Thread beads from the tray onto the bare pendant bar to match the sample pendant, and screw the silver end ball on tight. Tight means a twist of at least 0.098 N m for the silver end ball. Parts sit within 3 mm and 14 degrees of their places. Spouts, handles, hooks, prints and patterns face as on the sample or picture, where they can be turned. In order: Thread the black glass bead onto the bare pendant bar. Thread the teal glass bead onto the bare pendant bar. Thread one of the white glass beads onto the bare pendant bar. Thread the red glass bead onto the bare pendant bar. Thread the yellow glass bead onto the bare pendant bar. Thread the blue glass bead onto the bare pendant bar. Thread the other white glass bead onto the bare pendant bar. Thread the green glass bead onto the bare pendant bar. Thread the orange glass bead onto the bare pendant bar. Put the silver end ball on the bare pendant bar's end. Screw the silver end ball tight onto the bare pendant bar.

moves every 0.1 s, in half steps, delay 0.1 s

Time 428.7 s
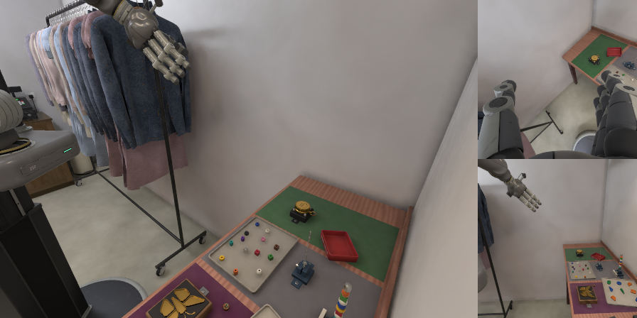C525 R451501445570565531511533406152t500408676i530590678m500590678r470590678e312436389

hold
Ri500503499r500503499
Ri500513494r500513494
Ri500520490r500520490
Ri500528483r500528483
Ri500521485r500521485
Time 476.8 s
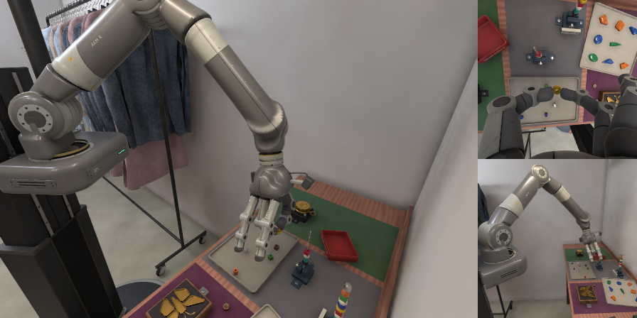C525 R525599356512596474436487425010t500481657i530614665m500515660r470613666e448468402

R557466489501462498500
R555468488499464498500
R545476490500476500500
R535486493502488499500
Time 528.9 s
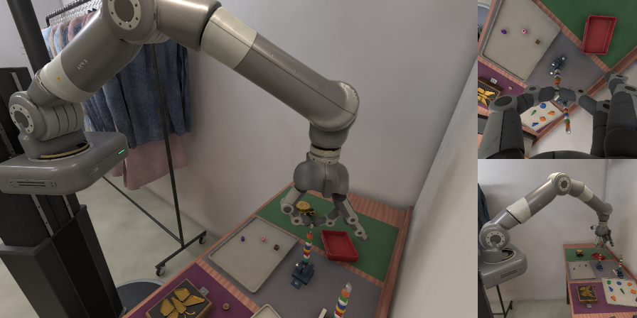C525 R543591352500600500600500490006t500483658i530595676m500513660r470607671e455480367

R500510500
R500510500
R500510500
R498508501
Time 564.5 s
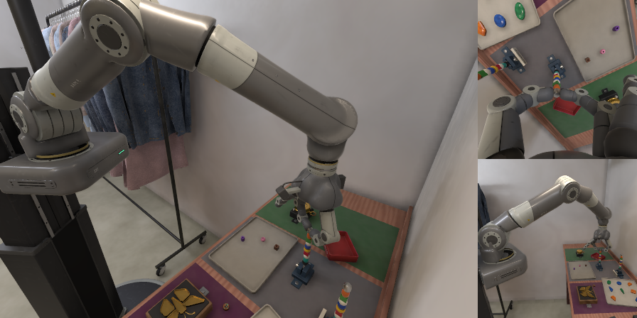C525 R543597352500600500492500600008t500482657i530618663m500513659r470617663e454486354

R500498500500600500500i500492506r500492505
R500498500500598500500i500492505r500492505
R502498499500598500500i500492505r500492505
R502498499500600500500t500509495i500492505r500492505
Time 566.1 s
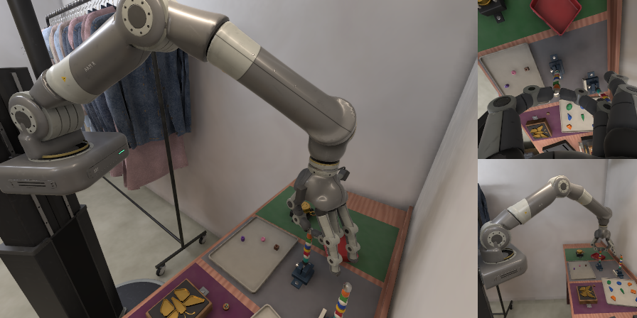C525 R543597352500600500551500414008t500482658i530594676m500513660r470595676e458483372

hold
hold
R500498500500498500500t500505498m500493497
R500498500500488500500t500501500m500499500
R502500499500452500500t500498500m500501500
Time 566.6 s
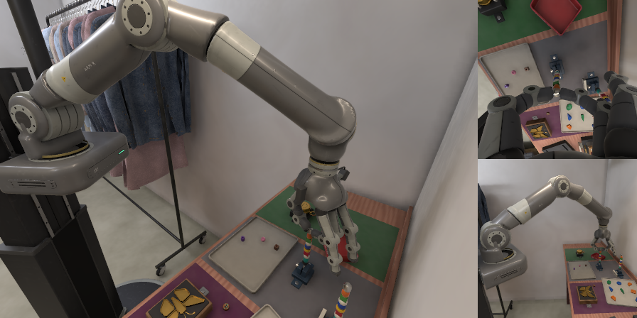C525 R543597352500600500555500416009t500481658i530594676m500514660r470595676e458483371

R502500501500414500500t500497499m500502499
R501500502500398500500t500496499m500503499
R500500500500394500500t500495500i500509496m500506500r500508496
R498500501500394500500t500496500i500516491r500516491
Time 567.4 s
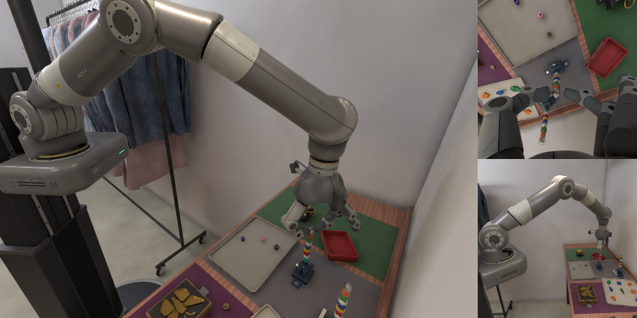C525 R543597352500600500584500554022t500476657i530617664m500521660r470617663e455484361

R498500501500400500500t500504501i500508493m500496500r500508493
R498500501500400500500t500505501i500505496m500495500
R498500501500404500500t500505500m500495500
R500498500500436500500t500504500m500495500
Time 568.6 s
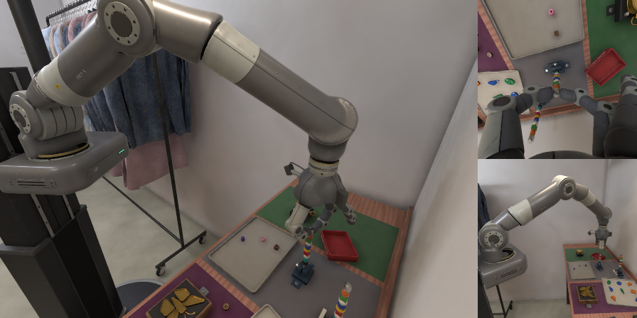C525 R543597352500600500590500544008t500482657i530616664m500513659r470616664e455484361

R500498500500606500500i500492505r500492505
R500500500500604500500i500492505r500492505
R500500500500604500500i500492505r500492505
R500498500500606500500i500492505r500492505
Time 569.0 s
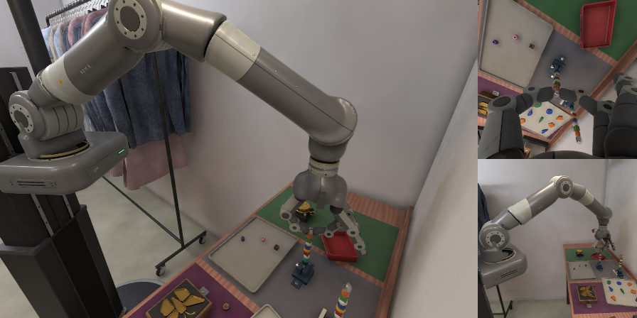C525 R543597352500600500589500454008t500482657i530605671m500513659r470606671e457483368

R499498498500604500500i500491504r500492505e504500522
R500498500500576500500
R500498500500532500500i500495502r500496502
hold
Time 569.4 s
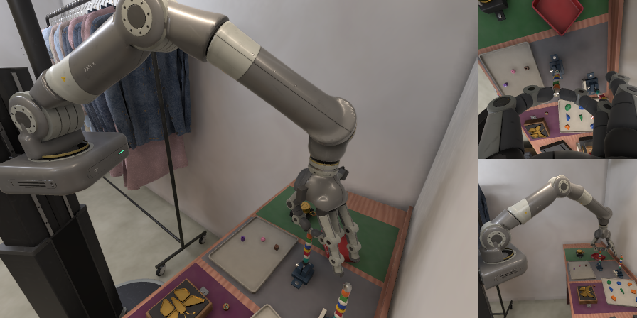C525 R543597352500600501552501414008t500482657i530596675m500513659r470598675e458483372

hold
R500502500t500506497m500490495
R500504500498490501500t500502499m500497499
R501504502498452501500t500499500i500501500m500501500r500501500
R502504501500412500500t500498500m500502500
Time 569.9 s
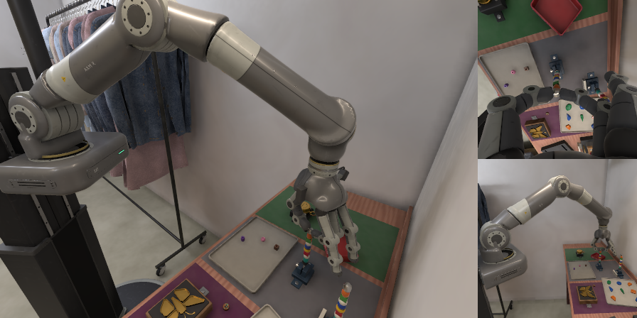C525 R543597352500600500559500419009t500481657i530595676m500514660r470597676e458483371

R502504499500398500500t500496500m500503500
R500504500500394500500t500495500i500502499m500505500r500501499
R498504501500394500500i500515492m500505500r500512492
R500502500501396502500i500517490r500519488
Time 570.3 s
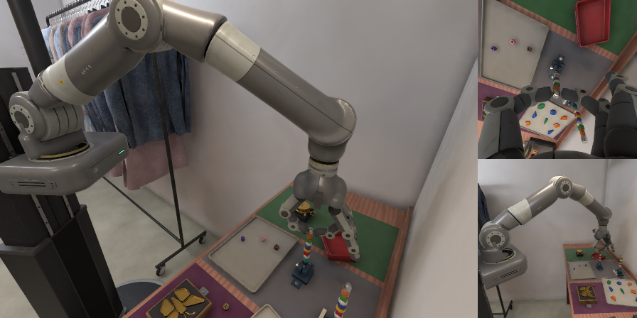C525 R543598352500600500597500475016t500478657i530596676m500517660r470598676e457483366

R501500502501396502500t500500501i500516490r500520487
R501500502500396500500t500506501i500517487m500496501r500517487
R498498501500396500500
R498498501500402500500t500506500m500495500
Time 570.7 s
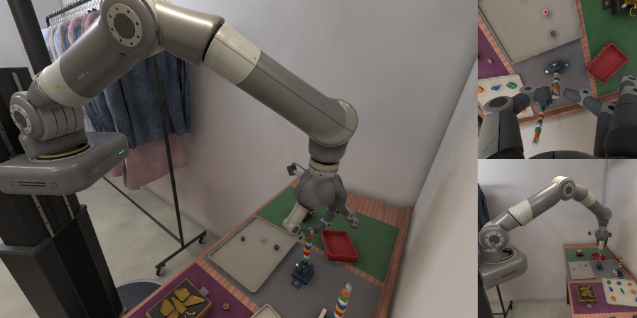C525 R543598352500600500579500562017t500478658i530619661m500519660r470621660e455485359

R499500502500442500500t500499500m500495500
Rm500495500
Rt500502498m500496498r500503497
R502500499500508500500t500511494i500495504m500486491r500500499
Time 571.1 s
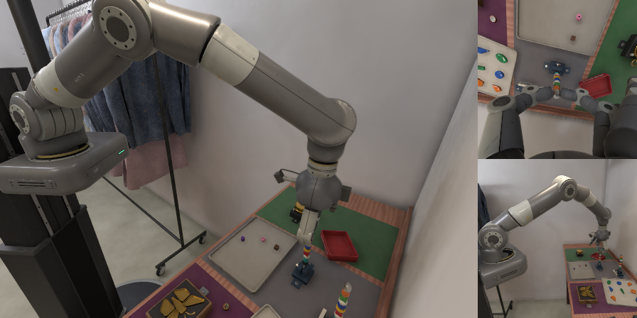C525 R543598353500600500552500586012t500479658i530624657m500514661r470621660e455485358

R501500498500544500500t500516491i500493506m500479485r500496503e502500501
R501498498500582500500t500518490i500492506m500476483r500494505
R502498499500600500500i500492506m500476483r500494504
R502496499500604500500t500518490i500492506m500474483r500496503
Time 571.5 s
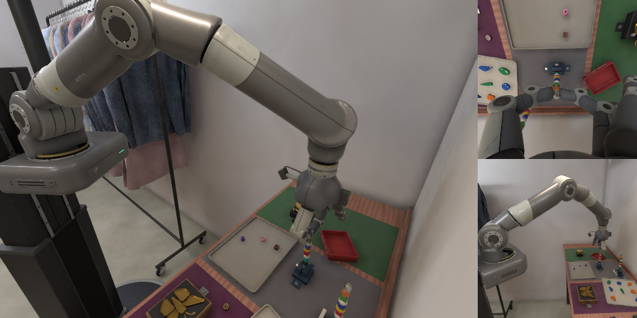C525 R543599352500600500583500556007t500482657i530617663m500512659r470613667e456485360

R501496498500604500500i500492505r500496502
R501496498500606500500i500492505r500495503
R501496498500606500500i500492505
R501498498500604500500i500492505r500494504
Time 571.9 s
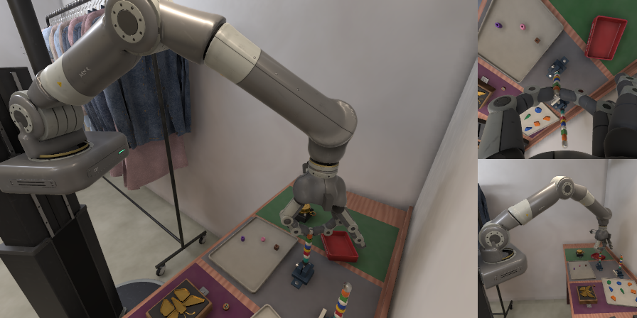C525 R543598352500600500597500477007t500483657i530607669m500512659r470607670e457484366

R499498498500604500500i500492505r500494503
R499496498498600501500i500492504
R499498498498564501500
R499498498500522500500r500496502
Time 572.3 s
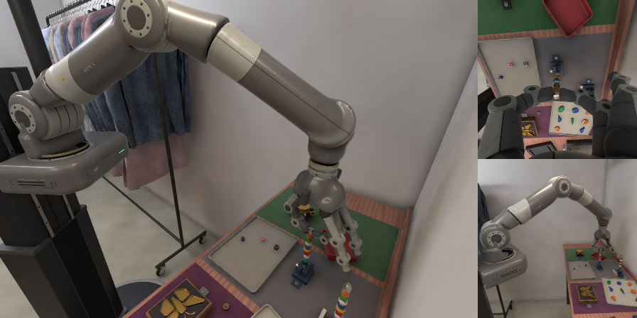C525 R543598352500600500555500417007t500483658i530598675m500512659r470601674e458483372

Ri500498501r500495502
hold
Rt500514491m500478486r500498501
R499496498500498500500t500506497m500491495r500502499
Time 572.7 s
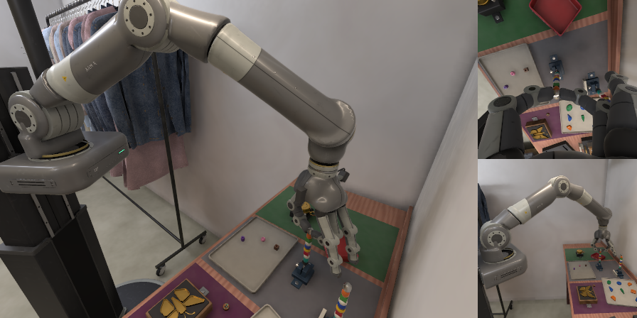C525 R543598352500600500552500414007t500483658i530595676m500512659r470596676e458483372

R499496498500492500500t500499500i500501499m500500501r500503499
R500496500500456500500t500498500m500501500
R500498500500416500500t500497499m500503499
R500498500501398502500t500497499m500503499
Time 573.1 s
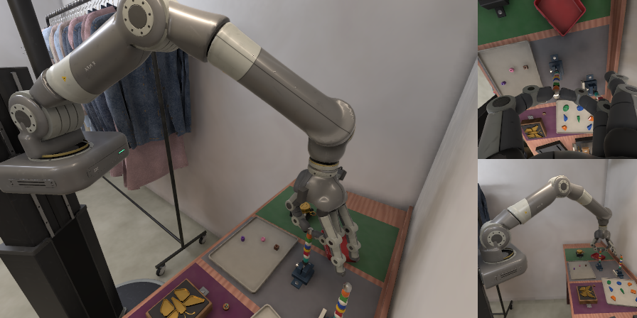C525 R543598352500600500571499429011t500480658i530596676m500514661r470599675e457483370

R500500500501394502500t500495500i500512494m500507500r500511493
R499500502500394500500i500520489r500516490
R499500502500396500500t500505500i500526483m500496500r500524483e491504467
R499500502500396500500t500507500m500495500
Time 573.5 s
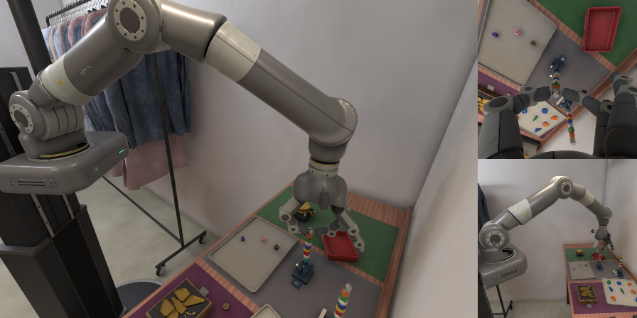C525 R543598352500600500600500504021t500476658i530611668m500520660r470611667e456483363

R500502500500400500500t500507500m500495500r500510492
R501500502501436502500t500502500m500495500
Rt500501499m500496498
Rt500508495i500498502m500486492r500496504
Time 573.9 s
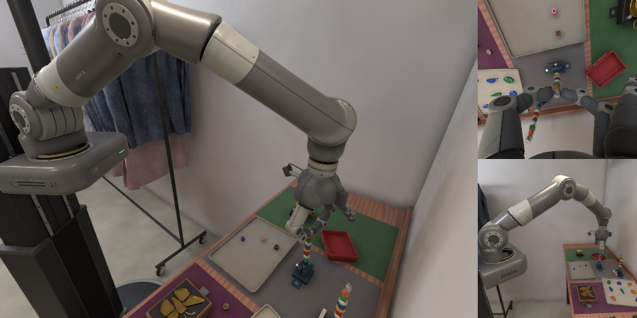C525 R543598352500600500581500559011t500480659i530624658m500515661r470625657e455485360

R500500500500508500500t500515490i500494505m500477484r500493506
R502500499500542500500t500518489i500491508m500474482r500493506
R501498498500584500500i500492507r500492506
R501496498499602498500t500518490i500492506m500474483r500492506
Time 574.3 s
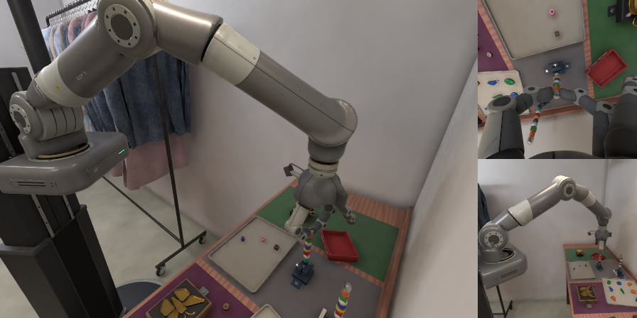C525 R543598352500600500592500539007t500482657i530617663m500512659r470619662e456484362

R499498498500606500500i500493505r500492506
R500496500500608500500i500495503r500492505
R502496501500606500500i500499501r500492505
R501496502500606500500r500493504
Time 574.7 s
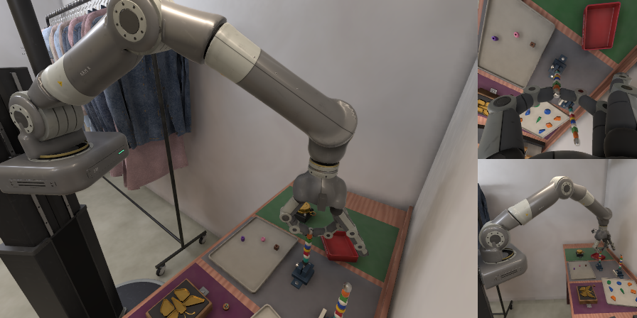C525 R543598352500600500595500468007t500483657i530607671m500512659r470610669e457484366

R502496499500600500500r500492504
R502496499500564500500
R500496500499524498500r500494503
Rr500494503
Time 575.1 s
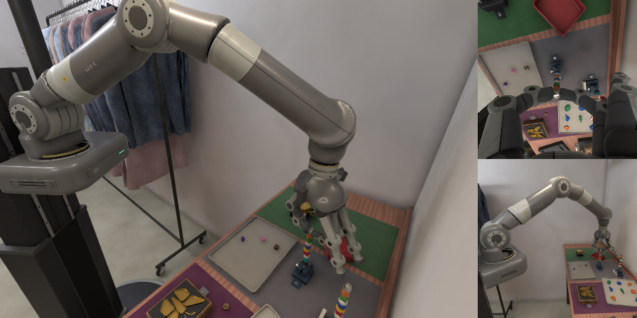C525 R543598352500600500553500415007t500483657i530606671m500512659r470600674e458483372

hold
hold
hold
R502496499501496502500t500510495i500501500m500484491
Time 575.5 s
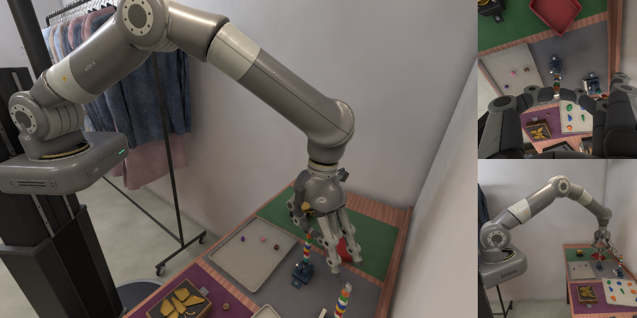C525 R543598352500600500551500414007t500483657i530607671m500512659r470595676e458483372

R502494499501488502500t500501500m500498500r500501500
R500496500500452500500t500499500m500501500
R500498500500414500500t500498499i500500501m500502499
R500500500500398500500t500497499i500500501m500502499
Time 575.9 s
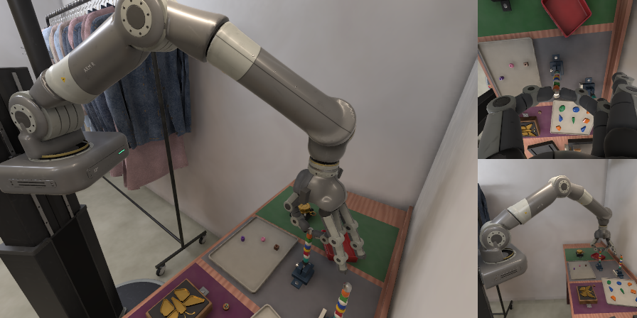C525 R543598352500600500579500438012t500480658i530608670m500515661r470596676e457483369

R500500500500394500500t500505498i500515488m500494497r500528481
R498500501500394500500t500513494i500515488m500483491r500523485
R498500501500402500500t500519490i500507495m500475484r500510493e496506470
R500500500500442500500t500519489i500492505m500473481r500492505
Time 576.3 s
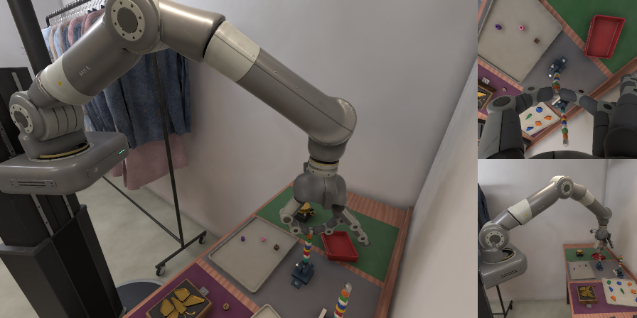C525 R543598352500600500599500514008t500482657i530619662m500513659r470616663e456484363

Ri500492506m500473482r500492505
Ri500492505r500492505
R501500498500508500500i500492505r500492505
R501500498500546500500i500492505r500492504
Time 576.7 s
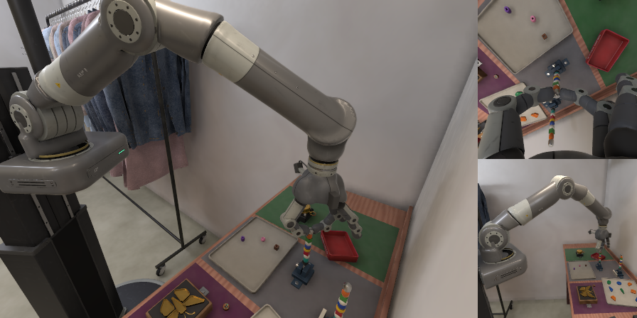C525 R543598352500600500598500519007t500483657i530608669m500513659r470606670e456483363

R501500498501588502500i500492505r500492504
R501500496501606502500t500517490i500492504r500493504
R501500498500608500500
R499500496500608500500
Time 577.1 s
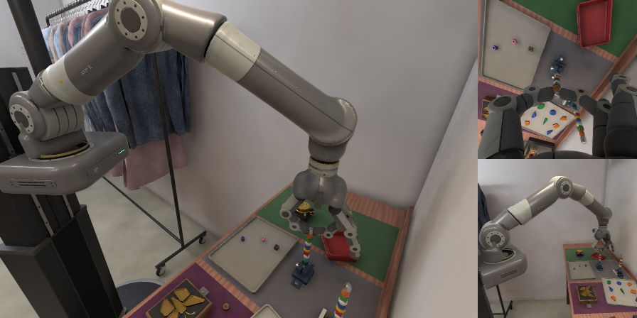C525 R543598353500600500590500457007t500483657i530599674m500513659r470598675e457483367

R497500495500600500500i500496502r500497501
R496502493498562501500m500472480
R494502493500522500500
hold
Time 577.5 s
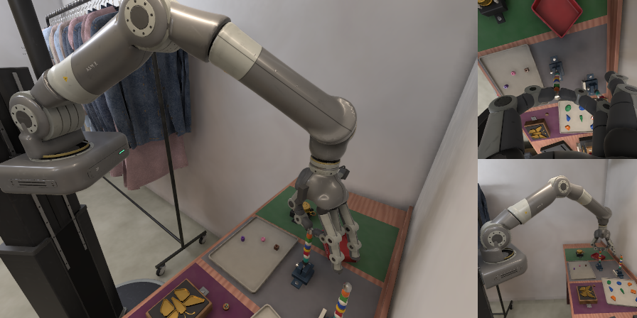C525 R544597353500600500552500415006t500484657i530595676m500513660r470594676e458483372

hold
R499500498500500500500
hold
hold
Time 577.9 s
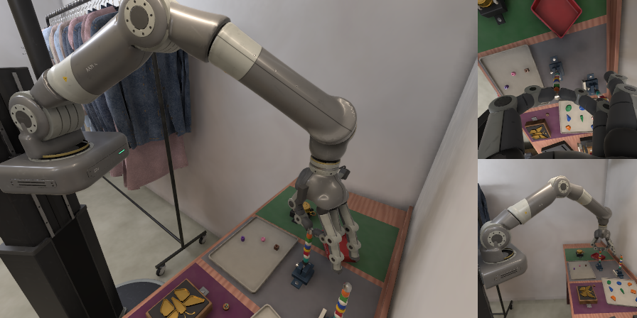C525 R544597353500600500553500415006t500484657i530595677m500513660r470594676e458483372

hold
R500500500500500500500
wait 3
R499500498t500511494m500479486
R495502495500502500500t500503499m500493497
R492502494500504500500t500499500m500501500
Rt500497500m500502500
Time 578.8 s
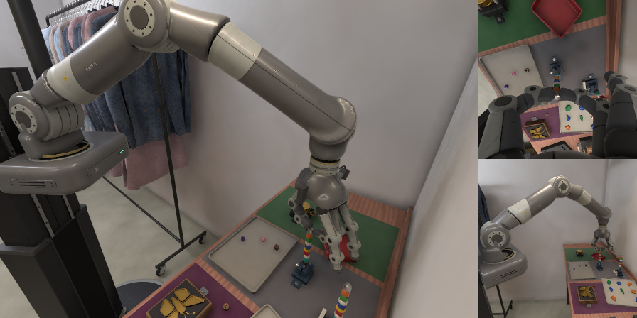C525 R544597353501600500553499415006t500484657i530595677m500513660r470594676e458483373

Rt500496500m500503500
R495502495t500495500i500502499m500505500r500502499
R497502497t500495500i500516491m500505499r500515492
Rt500495501i500520488r500517491
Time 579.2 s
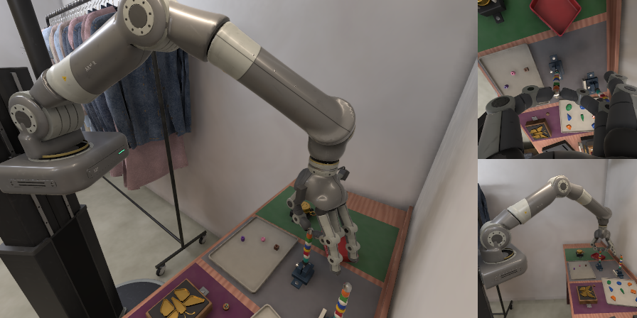C525 R543598352500600500552500414016t500479657i530596676m500518661r470595676e458483372

Rt500498501i500519488r500521488
Rt500501501i500514490r500517488
Ri500510492r500512491
Ri500508494
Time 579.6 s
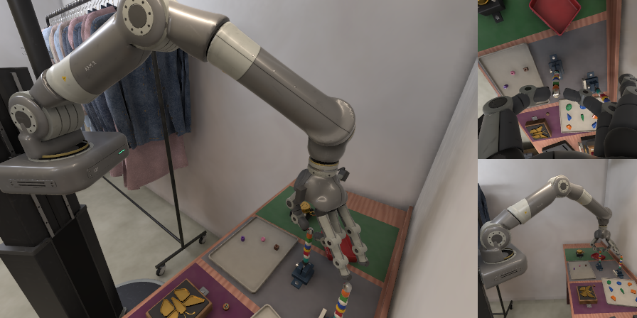C525 R543598352500600500552500414021t500477658i530618662m500521660r470619662e458483372

hold
Rm500499500r500503497
R500502500
R500510500r500502498
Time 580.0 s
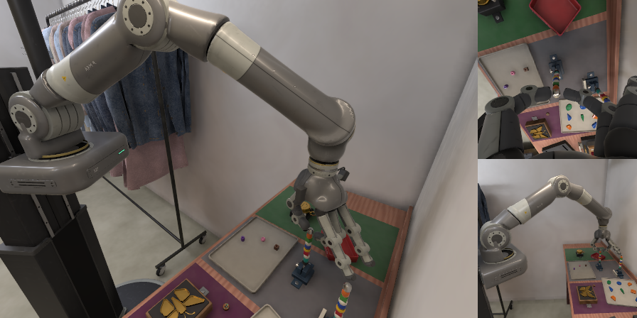C525 R543598352500600500552500414019t500478658i530625657m500520660r470623659e458483372

R500518500501498502500r500504497
R500524500
R500526500r500502498
R500522500
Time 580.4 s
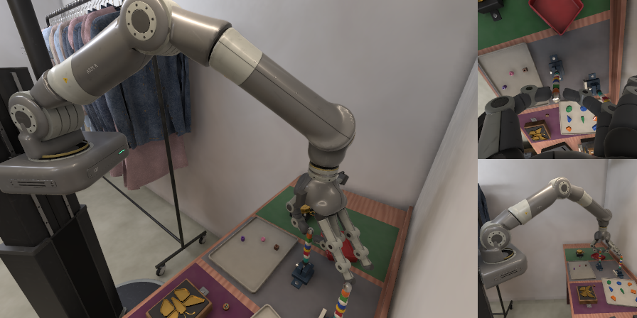C525 R543602352499600500552500415019t500478658i530625657m500520660r470625657e460486372

R500518500499498498500
hold
R498504501
hold
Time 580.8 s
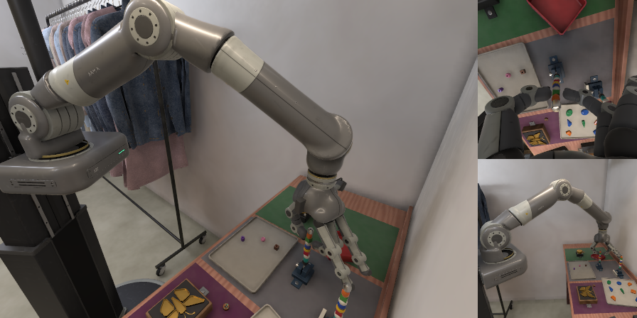C525 R543605352500600500553500415019t500478658i530625657m500520660r470625657e460487372

Rt500505500m500496500
hold
Rm500495500
Rt500499500m500495501
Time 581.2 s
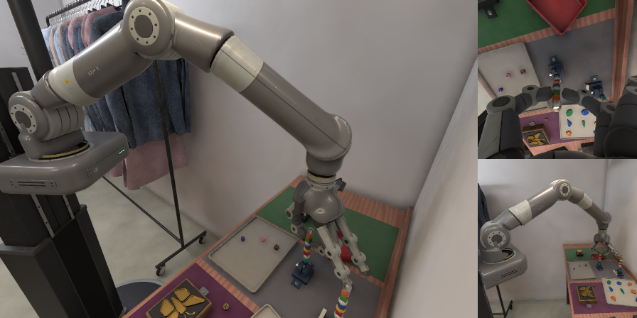C525 R543605352500600500553500415012t500481658i530625657m500517660r470625657e460487372

Rm500495500
Rt500500499m500500499
Rt500503498i500498501m500498498r500497503
R500500500t500504498i500494505m500497498r500493506
